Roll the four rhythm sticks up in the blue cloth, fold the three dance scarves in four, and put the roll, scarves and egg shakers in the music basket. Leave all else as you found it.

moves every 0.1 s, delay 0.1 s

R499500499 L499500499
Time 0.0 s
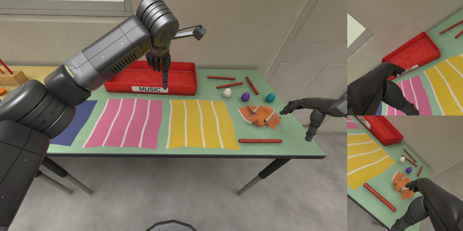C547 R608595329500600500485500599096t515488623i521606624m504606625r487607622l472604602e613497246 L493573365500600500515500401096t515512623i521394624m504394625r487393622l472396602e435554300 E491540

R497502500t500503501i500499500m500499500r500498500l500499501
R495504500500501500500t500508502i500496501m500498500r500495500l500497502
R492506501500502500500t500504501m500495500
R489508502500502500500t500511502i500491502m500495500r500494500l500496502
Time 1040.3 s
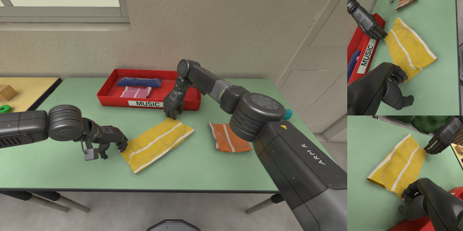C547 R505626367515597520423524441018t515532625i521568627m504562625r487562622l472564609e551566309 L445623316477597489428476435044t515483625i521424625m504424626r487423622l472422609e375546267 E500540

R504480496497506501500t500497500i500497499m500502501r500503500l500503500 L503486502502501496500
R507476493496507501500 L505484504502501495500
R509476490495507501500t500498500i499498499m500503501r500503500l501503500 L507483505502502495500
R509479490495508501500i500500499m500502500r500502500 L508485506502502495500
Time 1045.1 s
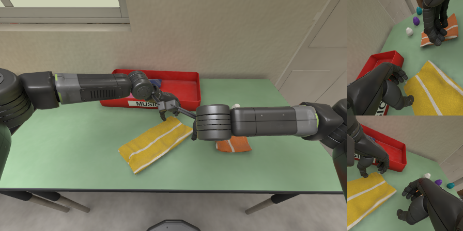C547 R522607327484598507545500589037t515521624i521573625m504572626r487573622l472575609e596562300 L498618357500600500419500441044t515483625i521424625m504424626r487423622l472422609e415548303 E500540

hold
hold
L498503498
L497507497
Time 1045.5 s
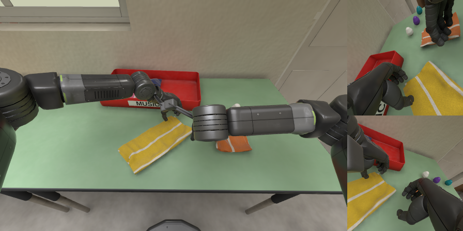C547 R521607327484598508547500589037t515521624i521573625m504572626r487573622l472575609e596562300 L499618358500600500419500441044t515483625i521424625m504424626r487423622l472422609e416549304 E500540

L497510496
L497511496
L497511496500499499500
L498510496
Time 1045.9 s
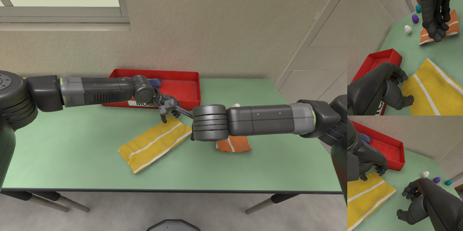C547 R521607327484598508546500589037t515521624i521573625m504572626r487573622l472575609e596562300 L498622356500600500419500441044t515483625i521424625m504424626r487423622l472422609e414551303 E500540

L499509498
L500508499
L500507499e502500501
L500506499
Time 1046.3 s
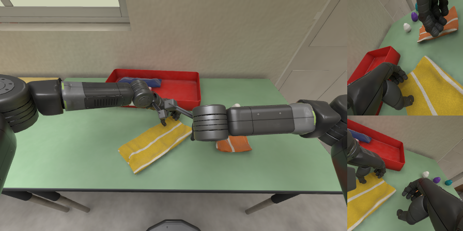C547 R521607327484598508546500589037t515521624i521573625m504572626r487573622l472575609e596562300 L497626356501600500420501440044t515483625i521424625m504424626r487423622l472422609e415552303 E500540

L500504499
hold
L500501499
hold
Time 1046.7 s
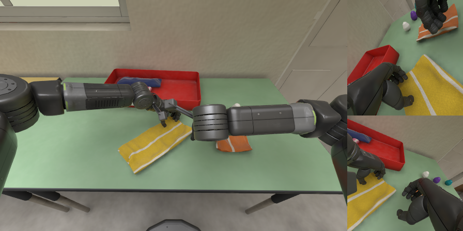C547 R521607327484598508546500589037t515521624i521573625m504572626r487573622l472575609e596562300 L497627356501600500420501440044t515483625i521424625m504424626r487423622l472422609e415552303 E500540

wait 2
L500501499
L500503499
L500504499
L500505499
L500506499
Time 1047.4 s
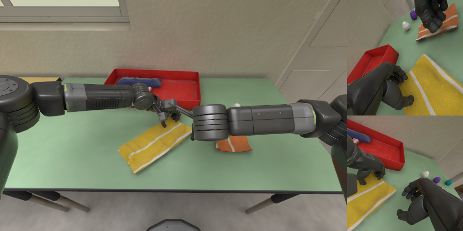C547 R521607327484598508546500589037t515521624i521573625m504572626r487573622l472575609e596562300 L497627356501600500420501440043t515483625i521424625m504424625r487423622l472422609e415553304 E500540

Lm501499500
hold
hold
L499505499i500499501m500498501
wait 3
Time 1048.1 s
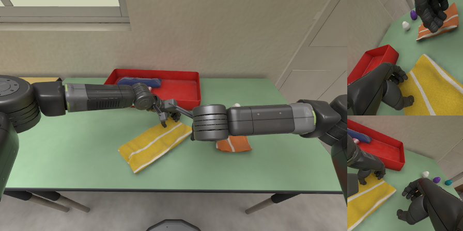C547 R521607327484598508546500589037t515521624i521573625m504572626r487573622l472575609e596562300 L498628356501600501420501440044t515483624i521424626m504424625r487423622l472422609e415553304 E500540

Li500501500m500499500r500502500l500502500
L499505498500500500500t501495500i500503500m500501500r500507500l500507500
L498505498501500499500t501490499i500505499m500502500
Li500505499m500503500
Lt501491498i500505499m500503499r500502500l500502500
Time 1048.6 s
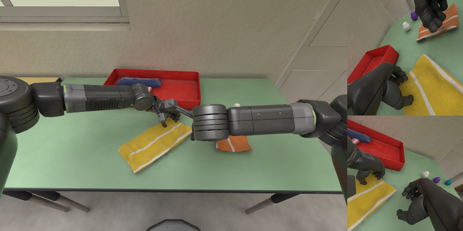C547 R521607327484598508546500589037t515521624i521573625m504572626r487573622l472575609e596562300 L497627356502600502420502440038t515479624i521428625m504425625r487430622l472428609e414553303 E500540

L499505499t501494499i500504500m500503500r500502500l500502500
Lt500495500m500503500r500503500l500503500
Lt500497500i500503500
L498505498t500497500i500503500m500503500r500503500l500503500
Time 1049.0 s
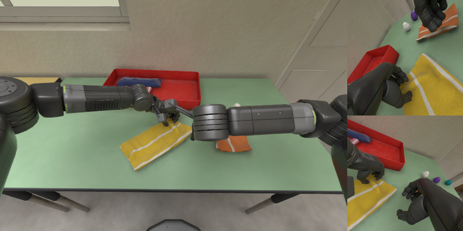C547 R521607327484598508546500589037t515521624i521573625m504572626r487573622l472575609e596562300 L497628356502600502420503440027t515472623i521432625m504429625r487432622l472430609e414553303 E500540

Lt500497500i500504500m500503500r500503500l500503500
L498505498t500497500
L498506498t500497500i500503500m500503500r500502500l500503500
Lt500497500i500503500m500503500r500503500l500503500
Lt500497500
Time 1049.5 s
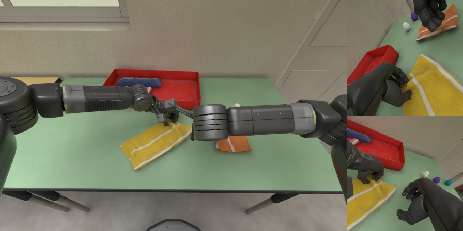C547 R521607327484598508546500589037t515521624i521573625m504572626r487573622l472575609e596562300 L497628356503600502420503440018t515468623i521436625m504433625r487436622l472435609e414553303 E500540

L497505498t500497499i500503499m500503500r500503500l500502500
Lt500497499i500504499l500502500
L497506498m500502500r500502500l500502500
hold
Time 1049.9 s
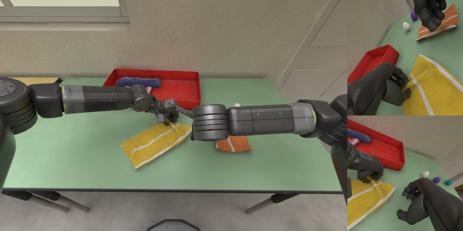C547 R521607327484598508546500589037t515521624i521573625m504572626r487573622l472575609e596562300 L497628356503600502420503440012t516465622i521439624m504436624r487439622l472438609e413553303 E500540

Ll500501500
Lt500498500m500501500r500501500
Ll500501500
Li500502500
L498505498500500500500t500495499i500504500m500502500r500501500
Lt500494498
L498505497500500499500i500505499m500503500r500501500l500501500
Lt501494499i500505499r500502500l500502500
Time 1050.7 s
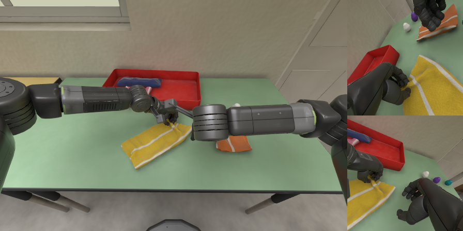C547 R521607327484598508546500589037t515521624i521573625m504572626r487573622l472575609e596562300 L497628356504600503420505440008t516462622i521440625m504438624r487441622l473439609e413553303 E500540

L497505497500500499500
L498504498501500499500m500502500
L498504498t500495498i500506498r500502500l500502500
L498505498501500500500t500494498m500502499
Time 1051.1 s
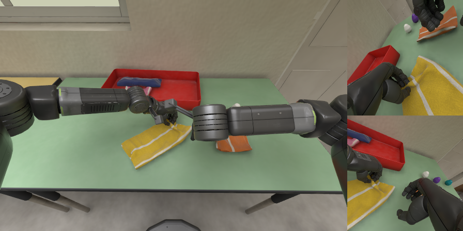C547 R521607327484598508546500589037t515521624i521573625m504572626r487573622l472575609e596562300 L497628355506600504420507440005t516461622i521440625m504440624r487443622l473441609e412554302 E500540

Li500507498r500502500l500502500
L498504498500500500500
hold
hold
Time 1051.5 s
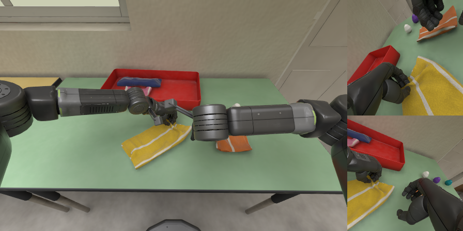C547 R521607327484598508546500589037t515521624i521573625m504572626r487573622l472575609e596562300 L496628355507600505420508440002t516459622i521442624m504442624r487444622l473443609e411554302 E500540

hold
Lt500495498m500501500
Lt500494498i499506498
Lm500502500
L499503499
hold
Lr500501500
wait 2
L500501499
L499502499
Ll500501500
L499501499
hold
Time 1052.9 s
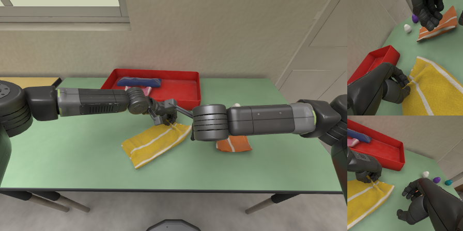C547 R521607327484598508546500589037t515521624i521573625m504572626r487573622l472575609e596562300 L496628355506600505420508440002t516459622i521443624m504442624r487445622l473444609e411554302 E500540

hold
L500501499
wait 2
R499501500i500501500m500501500r500501500 L500500499
R498502501500501499500t500499500l500501500 L500498499
R497504502 L500497499
R497504503500502499500i500501500m500501500r500501500 L500496499t500493498
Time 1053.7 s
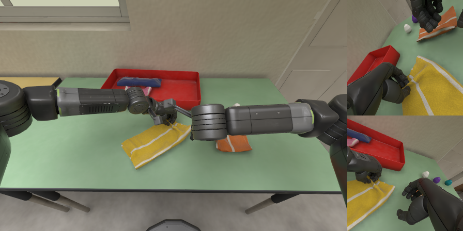C547 R521607327485599508547500588038t515520624i521573626m504573626r487574622l472576609e595562300 L496627355506600504420508440001t516459622i521443624m504442624r487445622l473444609e411554302 E500540

R497505504500502499500l500501500e493498503 L500496499499502498500
R497505504500502498500t500499500m500501499e492495504 L499497500497503497500r500501500
R496505504499502498500e492496504 L499498501495505495500i500506499m500502500
R496505504i500501500m500501500r500501500l500501500e492498504 L499498500494507494500
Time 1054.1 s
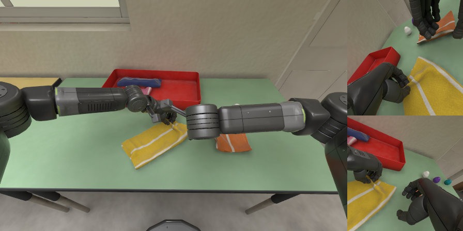C547 R520609329487599508549500587039t515520624i521574626m504574625r487575622l472577609e592561302 L496626355509600502419508442001t516459622i521443624m504442624r487445622l473444609e410554301 E500540

R496505504499502499500m500501500e493497504 L499498500494508493500i500507498r500501499l500501500
R497505504499502498500t500499500e492495504 L498499500493508493500t500492497i500508497m500502499r500502499
R497504504499502498500 L499498501493507493500m500502499l500502500
R497505504m500501500 L499499500493507493500l500501500
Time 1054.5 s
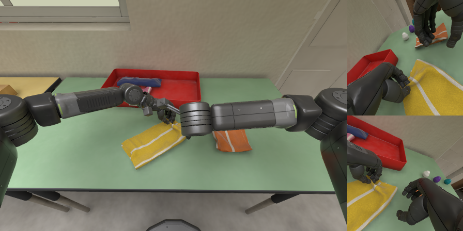C547 R518611331490599506552500585041t515519624i521575626m504575625r487575622l472577609e588559304 L496625355519598489413512451000t516459622i522444625m504444624r487447621l473445609e408564300 E500540

R497506504499502499500 L499499500494508493500i499507498
R496506504499502498500t500499500i500501500r500501500l500501500 L499499500494508493500
R495505504499502498500 L499499500493508493500
R496506505499502498500 L499500500493508493500
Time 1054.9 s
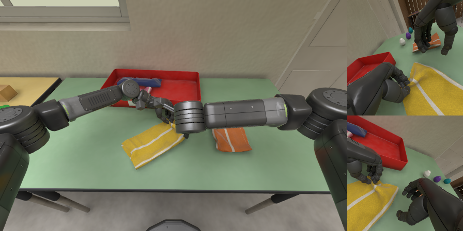C547 R517613333492600505554500584042t515518624i521575626m504576625r487576622l472578609e586560304 L496624355526594480410516459000t516459622i521444625m504444624r487447621l473446609e410570300 E500540

R496507505 L500500500494507493500m500502500
R495507506499502498500 L500501500494506494500
R494507507499503498500e487498504 L500501500496504496500
R493507509499503498500t500499500m500501500r500501500l500501500e484495505 Li499508497r500501500l500501500
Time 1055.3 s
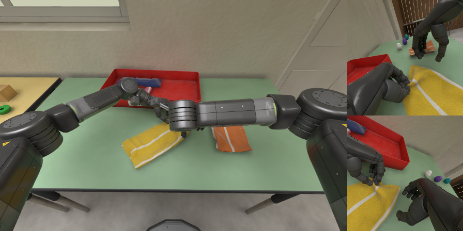C547 R515616335495600503556500583043t515518624i521576626m504576625r487576622l472578609e582561306 L496624355532590469408520466000t516459622i521444625m504445624r487447621l473446609e415575301 E500540

R492508510499503498500e483497505 Lt501491497
R492509510499503497500
R493508508499503497500
R496508505499503498500
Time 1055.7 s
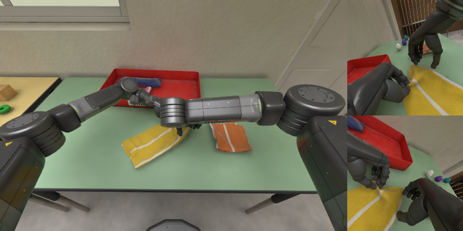C547 R512619340499600502560499580044t515517624i521576626m504577625r487577622l472579609e576560307 L496624355532589468408521466000t516459623i520444625m504445624r487448621l473447609e416576301 E500540

R498508502499502499500
R500507501
R500505499
R500502499
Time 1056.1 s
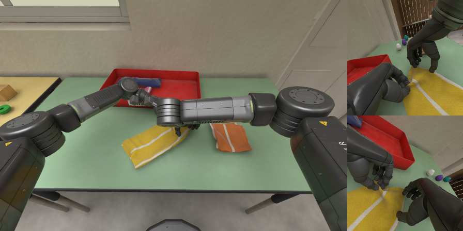C547 R511622341500600500562500579044t515517624i521576626m504577625r487577622l472579609e573562308 L496624355532589468408521466000t516459623i520444625m504445624r487448621l473447609e416576301 E500540

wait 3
R501502500
R501504501
R502506502
R502506503500500499500
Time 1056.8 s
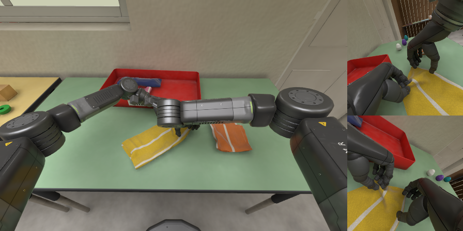C547 R511622341500600501562499579044t515517624i521576626m504577625r487577622l472579609e573563308 L496624355532589468408521466000t516459623i520444625m504445624r487448621l473447609e416576301 E500540

R501507502
R500507500
R500506499
R500505499
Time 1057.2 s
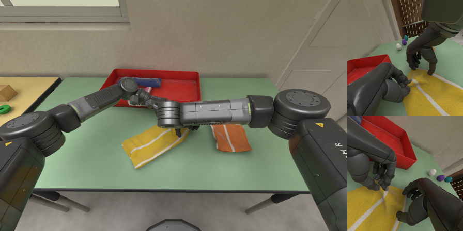C547 R512625342501600500561499579044t515517624i521576626m504577625r487577622l472579609e572564308 L496624355532589468408521466000t516459623i520444625m504445624r487448621l473447609e416576301 E500540

R500504499
R501503499
hold
hold
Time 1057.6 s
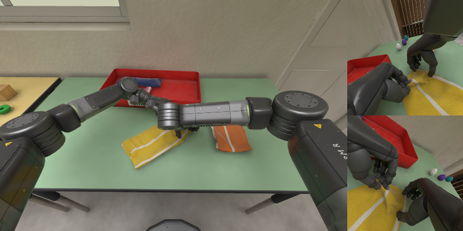C547 R512626342501600500561499579044t515517624i521576626m504577625r487577622l472579609e572565308 L496624355532589468408521466000t516459623i520444625m504445624r487448621l473447609e416576301 E500540

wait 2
R500502499
hold
R500503499
R500502500
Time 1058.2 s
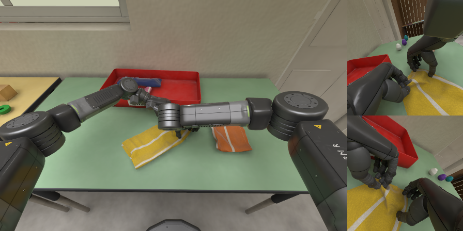C547 R512627342501600500562499579044t515517624i521576626m504577625r487577622l472579609e572565308 L496624355532589468408521466000t516459623i520444625m504445624r487448621l473447609e416576301 E500540

R500502500
R500502499
R500503499
R500504499
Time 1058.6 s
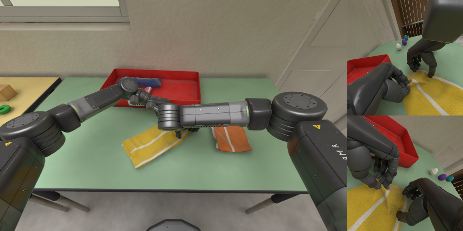C547 R512628342501600501562499579044t515517624i521576626m504577625r487577622l472579609e572566308 L496624355532589468408521466000t516459623i520444625m504445624r487448621l473447609e416576301 E500540

hold
Rt501500500i499501500
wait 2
Rt501503500i500498500m500499500r500495500l500495500
Rt501507500i500496500m500498500r500494500l500494500
Rt501509499i500495499
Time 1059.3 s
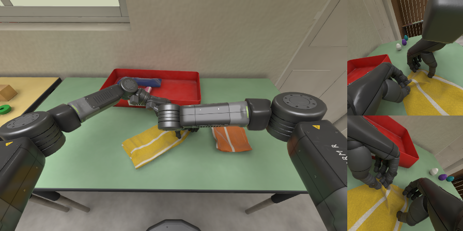C547 R512628342501600501561499579042t514518624i521575625m504576625r487573622l472575609e572566308 L496624355532589468408521466000t516459623i520444625m504445624r487448621l473447609e416576301 E500540

Rt501509499i500495499m500498500r500497500l500497500
Rt501507499i500495500m500497500r500497500l500497500
hold
R501504498t500504500i500497500m500497500r500497500l501497500
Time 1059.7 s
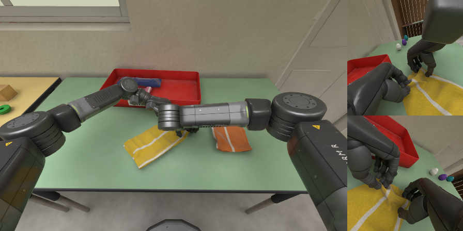C547 R512628342501600501562499579030t515526623i521570625m504573625r487570622l472572609e572566308 L496624355532589468408521466000t516459623i520444625m504445624r487448621l473447609e416576301 E500540

Rt500504500i500496500m500497500r500497500l501497500
Ri500496499m500497499r500496500l500496500
R500504498t500504500i500496500m500497500
R500504498500500500500i500496500m500497500r500497500l500497500
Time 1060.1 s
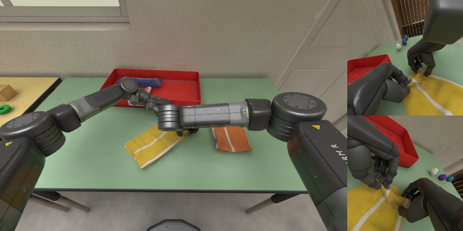C547 R512628342501600501562499579022t516530623i520566625m504569624r487565622l472567609e572566308 L496624355532589468408521466000t516459623i520444625m504445624r487448621l473447609e416576301 E500540

Rt500503499i500497500
Rt500504499i500497499m500497500r500497500l500497500
R500504498500500499500i500497500m500497500r500497500l500497500
Ri500498500
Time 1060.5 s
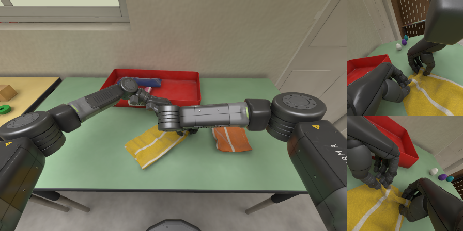C547 R512628342501600502562498579015t516534622i520563624m504566625r487562622l472564609e572566308 L496624355532589468408521466000t516459623i520444625m504445624r487448621l473447609e416576301 E500540

Ri500498500
Rt500502500i500498500m500499500r500498500l500499500
Rm500499500l500499500
R501504498500500500500t500502500i500497500m500499500
Rt500502500m500498500l500498500
Rt500503500r500499500
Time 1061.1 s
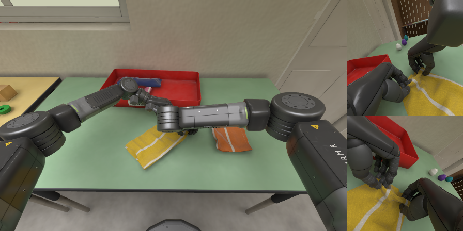C547 R512628342502600503561497579011t516536623i520561625m504563625r487560622l472561609e572566308 L496624355532589468408521466000t516459623i520444625m504445624r487448621l473447609e416576301 E500540

Ri500497500l500498500
Ri500497499m500499500r500498500
Rt500503499m500498500l500498500
R500503498t501507498i500495499m500497500r500498500
R500503499500500499500i500495499
Rt501507498
R501503498501500499500t501507498i500495498m500498499r500499500l500499500
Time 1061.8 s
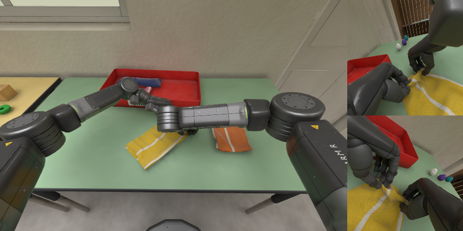C547 R512628342502600503561497579006t515539622i521559625m504560625r487557622l472559609e571566308 L496624355532589468408521466000t516459623i520444625m504445624r487448621l473447609e416576301 E500540

Rm500498499r500499500
R500502498i500495499
R500502499501501499500
R500503499
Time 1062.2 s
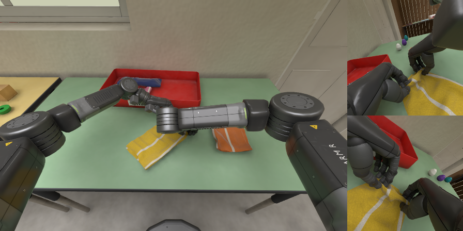C547 R512628342503600504561495579004t515539622i521558624m504560624r487556622l472558609e571566308 L496624355532589468408521466000t516459623i520444625m504445624r487448621l473447609e416576301 E500540

Ri500495498m500498500r500499500l500499500
Rt501507498
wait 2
Rt501508497i500494498m500497499
R501502499r500499500
hold
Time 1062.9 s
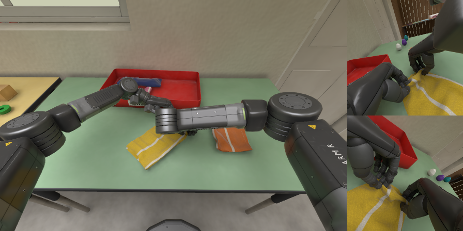C547 R512628342504600505562494578003t515540622i521558625m504559624r487555622l472557609e570566308 L496624355532589468408521466000t516459623i520444625m504445624r487448621l473447609e416576301 E500540

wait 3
R500501499l501499500
R500501498
hold
R501500498
R501500499
hold
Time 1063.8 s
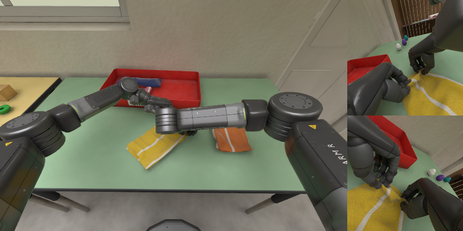C547 R512628342504600505562494578001t515541622i521557624m504558624r487554622l473556609e570566308 L496624355532589468408521466000t516459623i520444625m504445624r487448621l473447609e416576301 E500540

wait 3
R500500499
R500499499
R500498499 L500500499
R500497499
R501495499501499500500 L500499499
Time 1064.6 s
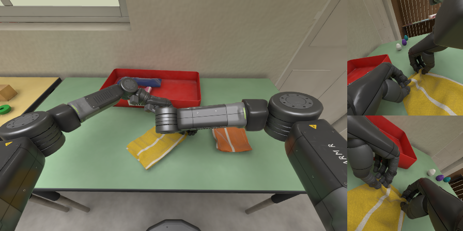C547 R512627342504600504562494578000t515542622i521556624m504558624r487554622l473556609e570566308 L496624355532589468408521466000t516459623i520444625m504445624r487448621l473447609e416576301 E500540

R501494499501498501500 L500498499
R501493499502496502500i499495499 L500497498501498502500
R500492498503494503500 L500495498502496503500
R500491497503493504500 L500493497502496503500
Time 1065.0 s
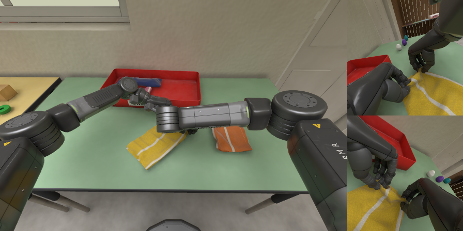C547 R512625342503600506560494580000t515542622i521556624m504558624r487554622l473556609e572565308 L495623355532590469408520465000t516459623i520444625m504445624r487448621l473447609e415575301 E500540

R499490496503492505500t502507498m500498500 L499492496502496503500
R500490496504491505500i500495498 L499493496503495504500
R500490496504491505500r500499500l500499500 L499491496503495505500
R500489496504491506500t502508498i500494498m500497499 L499490496503495506500
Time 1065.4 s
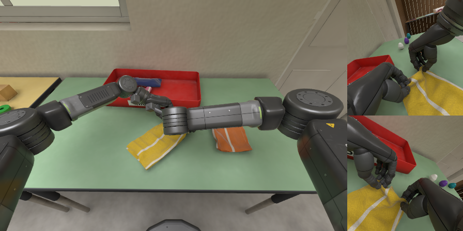C547 R511621341496599510551493586000t515542622i521556625m504558625r487554622l473556609e578563307 L495620354529592474410517460000t516459623i520444625m504445624r487448621l473447609e411571300 E500540

R499489496504491507500 L499489496503495506500
R499489496504491506500e518493494 L498489497503494506500
R499490496503492505500t501508497i499493498r500499500l500499500 L498490497503495505500
R499492497503493504500 L498491497503496504500
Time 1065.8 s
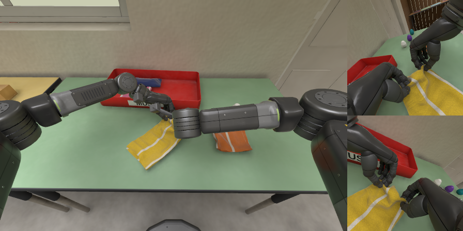C547 R510616340485598515539492592000t515542623i521557625m504557625r487553622l473555609e587560304 L494616353523595480412511453000t516459623i520444625m504445624r487448621l473447609e406563299 E500540

R499494497502495504500 L499494498502497503500
Rt501509497i500492497m501496499 L500496499
R500498498500499501500r500499500
R500500499 L500501499500500501500
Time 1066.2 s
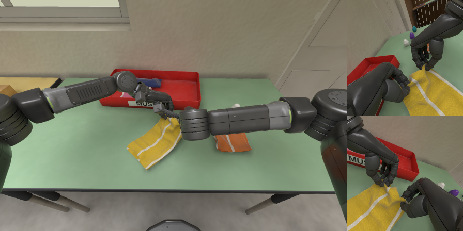C547 R510614339480597516534491594000t515542623i521557625m504557625r487552622l473554609e589560303 L494614353520596483414509450000t516459623i520444625m504445624r487448621l473447609e406560299 E500540

Rl500499500
L500500499
hold
hold
R499497497501500500500 L499496498
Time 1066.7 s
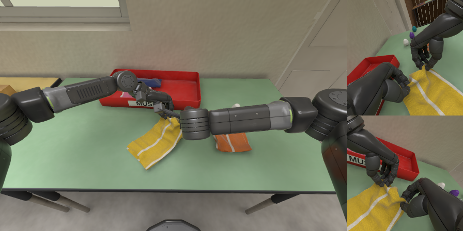C547 R510614339480597516534491594000t515542623i522556625m504557625r487551622l473553609e589560303 L494614353519597483414508450000t516459623i520444625m504445624r487448621l473447609e406560299 E500540

R498492496 L497492497501499500500
R497488494 L496488495e492489496
R496486493500500499500 L495486494501499500500
R495483492 L494483493501499499500
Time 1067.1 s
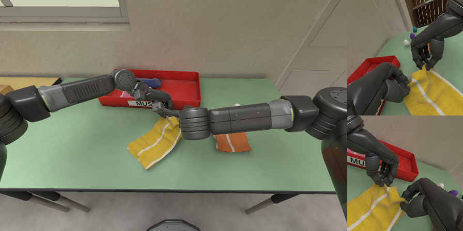C547 R509611338480597517534491594000t515542623i522557625m504557625r487551622l473553609e589559303 L493611352519597484414509450000t516459623i520444625m504445624r487448621l473447609e404558298 E500540

R495481492501500499500e493486502 L493481492501498499500
R495480491501500499500 L492480492501498500500
R494480491501500499500 L493479492501498500500
R494479491500499499500 L493480491501498500500
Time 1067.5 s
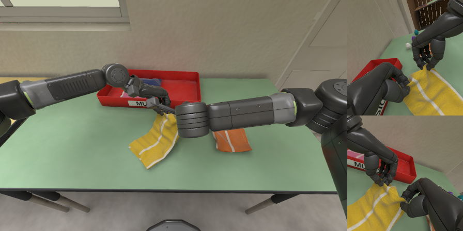C547 R507603335482597518534489594000t515542623i522557625m504557625r487551622l473553609e586553305 L490602349520597486415510448000t516459623i520444625m504445624r487448621l473447609e399552295 E500540

R494479491501498499500 L493479490501498499500
R494478490501498499500 L492477489501498499500
R494477489501497499500 L492476489501497500500
R494476489501497499500e494483500 L492476489501497500500e489484489
